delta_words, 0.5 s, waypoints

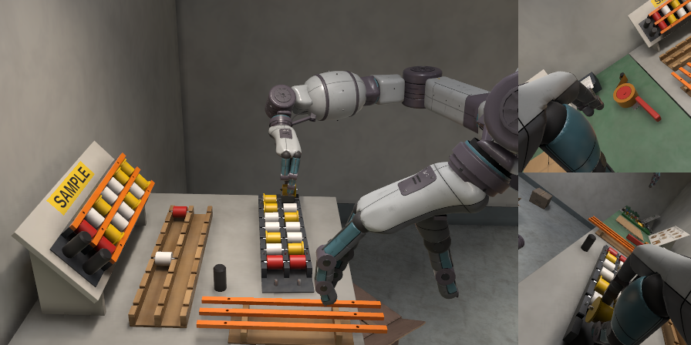R 85 656 1320, -2 97 -24, 4 -24 -97, 14, tips 21 33 153, 23 81 155, 9 55 79. L 157 392 525, 0 100 0, 100 0 -4, 119, tips 22 14 152, 30 -130 154, 6 -130 154. Base. Camera 726, 0 42 91, 100 0 0

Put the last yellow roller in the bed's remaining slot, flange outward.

R left 3 down 2 near 1 ccw 3 tipright 1 close 14t501507499i502493499m500499500 L right 1 near 1 tipaway 0 B501500500
